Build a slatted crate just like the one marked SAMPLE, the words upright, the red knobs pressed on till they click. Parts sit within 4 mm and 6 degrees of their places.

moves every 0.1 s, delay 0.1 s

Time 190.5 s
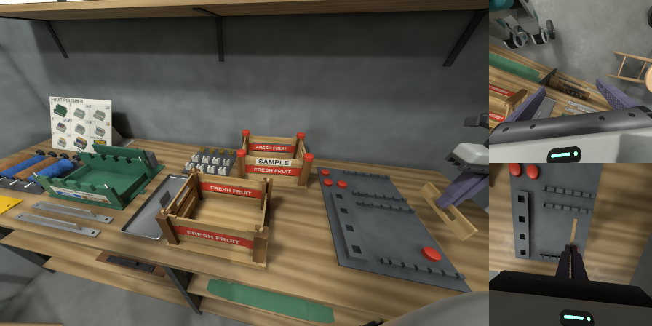C537 R630590321501600500598499479005e636541249 L384561269500600500406500466128e372514198

R446494503e499500516
R446494503
R446494502
R446493502
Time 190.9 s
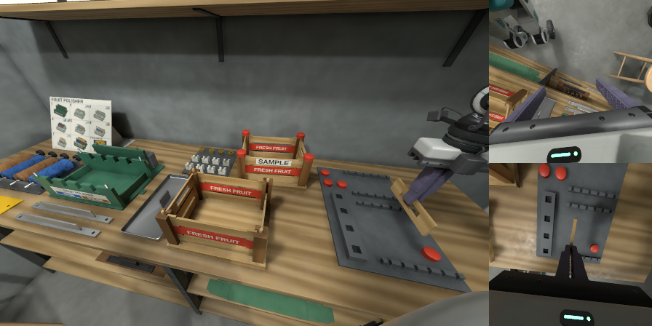C537 R606587322501600500598500479005e635541257 L384561269500600500406500466128e372514198

R447493503
R447494503
R447494502
R447493502
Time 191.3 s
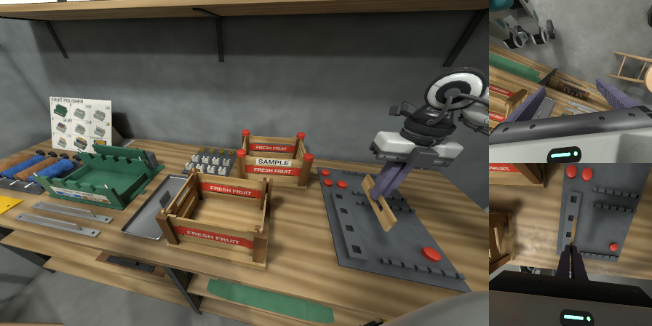C537 R582584323500600500598500479005e630539273 L384561269500600500406500466128e372514198

R447493503e479494540
R447494503e476490539
R447493503
R448493503
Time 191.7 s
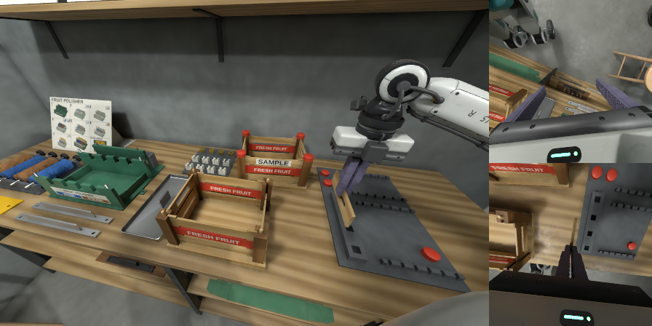C537 R559581324501600500598500479005e619535291 L384561269500600500406500466128e372514198

R448494502
R447493502
R448493503
R450493503
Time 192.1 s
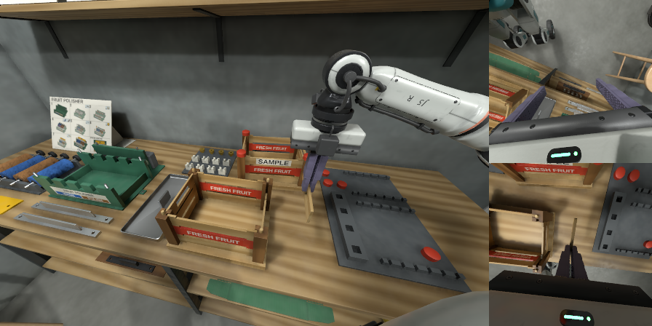C537 R535578325500600500598500479005e602532307 L384561269500600500406500466128e372514198

R454495502e461490521
R464502502e471494514
R475509501e480500509
R487512501
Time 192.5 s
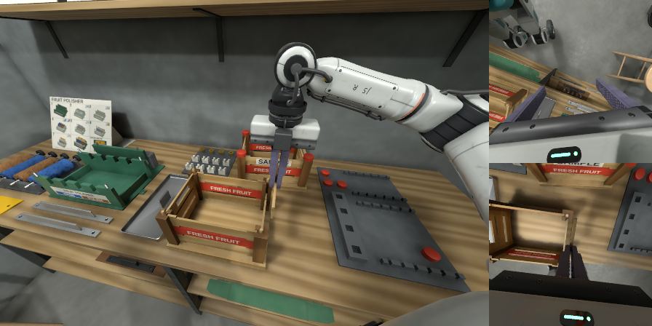C537 R517578326500600500598500479005e588530314 L384561269500600500406500466128e372514198

R496510501
R499506500
hold
hold
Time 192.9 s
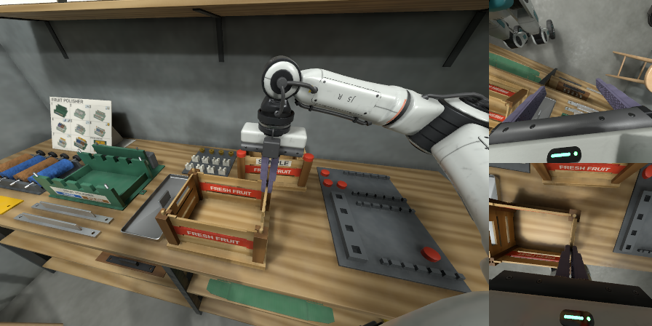C537 R515581326500600500598500479005e587531315 L384561269500600500406500466128e372514198

hold
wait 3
R500505499500499500500
R500509498499499500500
R500510498
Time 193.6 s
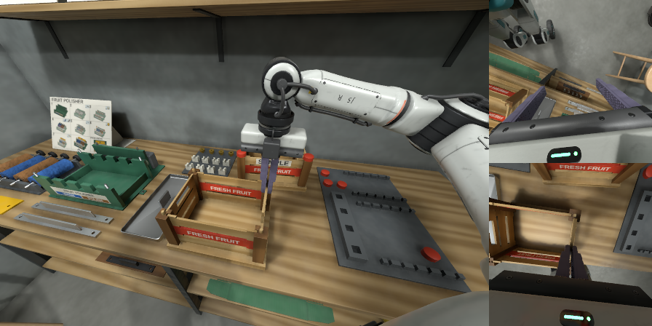C537 R515583326500600500598500480005e587532315 L384561269500600500406500466128e372514198

R500509500
R500508500
R500506500
R500503500
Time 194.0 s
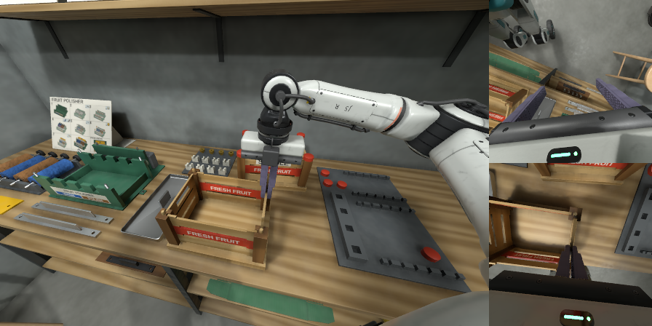C537 R515587326500600499598500480005e588533315 L384561269500600500406500466128e372514198

hold
hold
R500508500
R500516500
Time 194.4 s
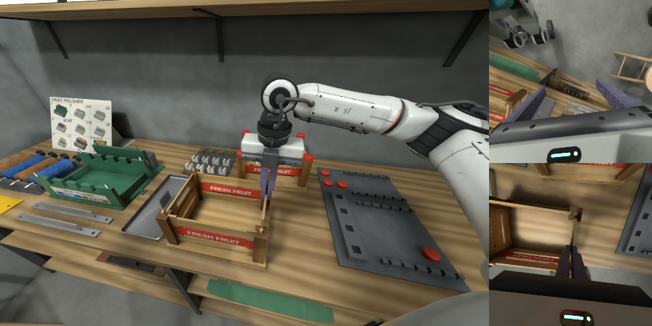C537 R515588326500600499598500480005e588534315 L384561269500600500406500466128e372514198

R500520500
R501520500
R500515500
R500509500500500500514
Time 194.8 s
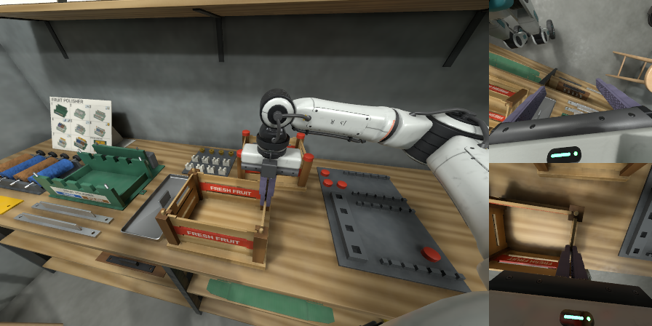C537 R515596326500600499598500480005e589538315 L384561269500600500406500466128e372514198

R500504500
hold
hold
hold
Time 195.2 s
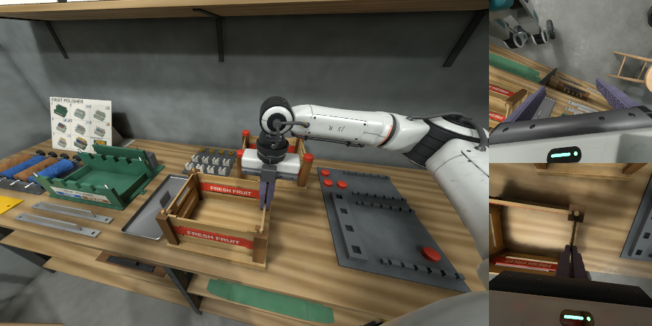C537 R515598326500600499598500480019e589538315 L384561269500600500406500466128e372514198

hold
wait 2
R503492503500498500533
R509484507500497500500
R519480514500495500500
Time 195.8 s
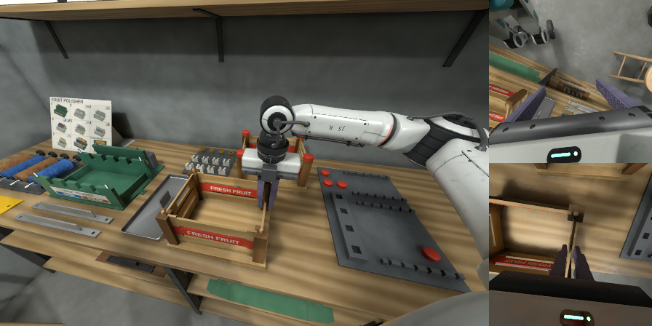C537 R516595327500600499598500482019e590537314 L384561269500600500406500466128e372514198

R529480521500492500500
R537487526500489500500
R541495530500488500500
R543499531501488500500
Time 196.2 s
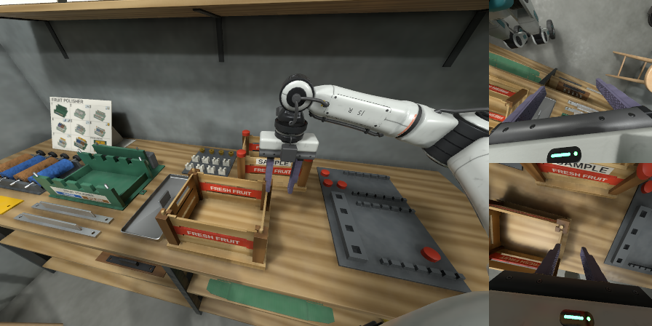C537 R530588337499600499600500495052e599536309 L384561269500600500406500466128e372514198

R543501531501488500500e519500487
R543502531501488499500e515499489
R543501532501488499500e512501491
R543501532500487499500e508500493
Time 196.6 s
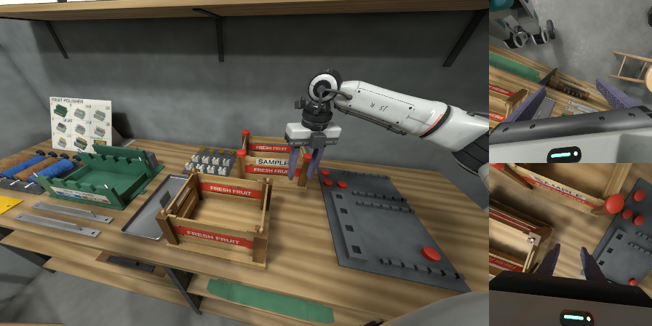C537 R549589350500600500599500513052e607537304 L384561269500600500406500466128e372514198

R543501531500487500500
R543502531501488500500
R542504531501488499500
R540511530501488499500
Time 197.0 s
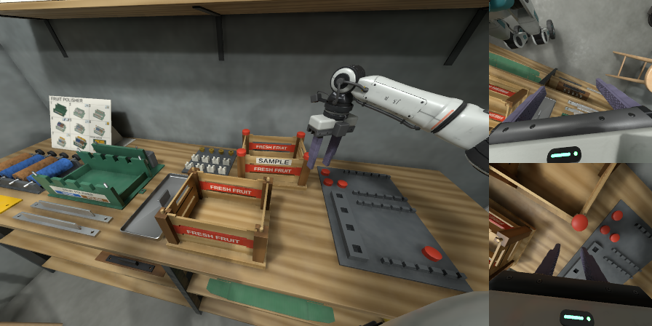C537 R568588364499600499595501532052e608536303 L384560269500600500406500466128e372514198

R538519529501488499500
R535529526501490499500
R531536524501491500500
R526538521501492500500
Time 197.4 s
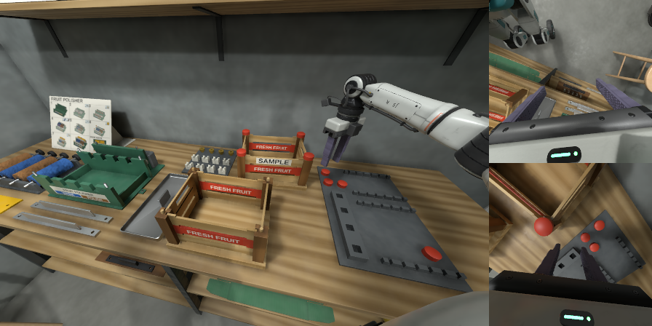C537 R585598376500600499588501547052e605539305 L384560269500600500406500466128e372514198

R522538518502493499500
R513535511
R505530505501498499500
R500521502
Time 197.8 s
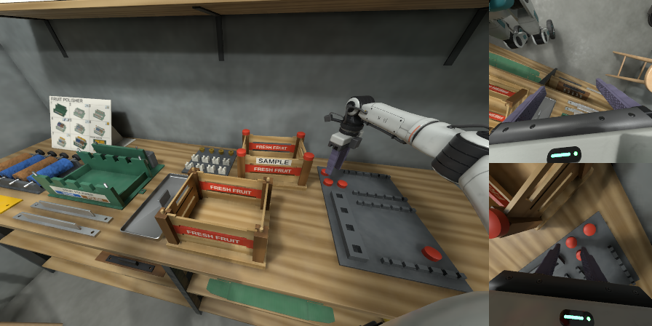C537 R593614382500600500584500554052e601545308 L384560269500600500406500466128e372514198

R500513501
hold
R500502500
hold
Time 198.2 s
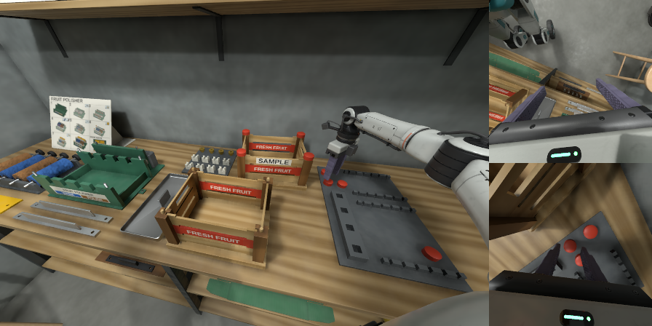C537 R593619383500600500584500555052e601546308 L384560269500600500406500466128e372514198

hold
hold
R500506499
R500513498500501501500
R500518498
